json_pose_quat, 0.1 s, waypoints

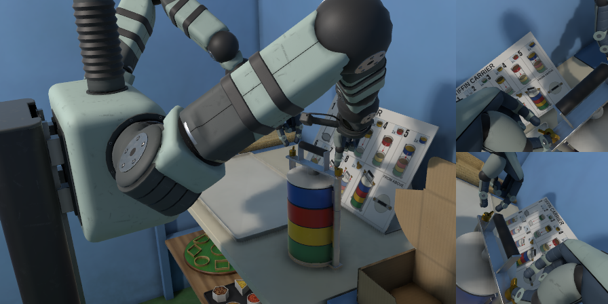R 498 -54 274, -3 24 -97, 72 68 15, 9, tips 13 24 104, 13 54 105, 5 37 62, -8 34 56. L 476 96 273, 3 -23 -97, -99 -10 0, 8, tips 13 -25 104, 13 -54 105, 6 -36 63, -8 -34 56. Base. Camera -81 -778 654, 38 85 -36, 90 -43 -6
{"right": {"position": [0.498, -0.054, 0.274], "rotation": [0.061, -0.385, -0.915, -0.105], "gripper": 0.009, "thumb": [0.013, 0.024, 0.104], "index": [0.013, 0.054, 0.105], "middle": [0.005, 0.037, 0.062], "ring": [-0.008, 0.034, 0.056]}, "left": {"position": [0.476, 0.096, 0.273], "rotation": [0.078, 0.737, -0.665, 0.089], "gripper": 0.008, "thumb": [0.013, -0.025, 0.104], "index": [0.013, -0.054, 0.105], "middle": [0.006, -0.036, 0.063], "ring": [-0.008, -0.034, 0.056]}, "base": [0.000, 0.000, 0.000]}

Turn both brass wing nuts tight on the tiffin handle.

{"right": {"position": [0.499, -0.055, 0.273], "rotation": [0.035, -0.155, -0.980, -0.117], "gripper": 0.007, "index": [0.013, 0.054, 0.106], "ring": [-0.008, 0.033, 0.056]}, "left": {"position": [0.476, 0.094, 0.273], "rotation": [0.099, 0.875, -0.470, 0.066], "gripper": 0.007}}
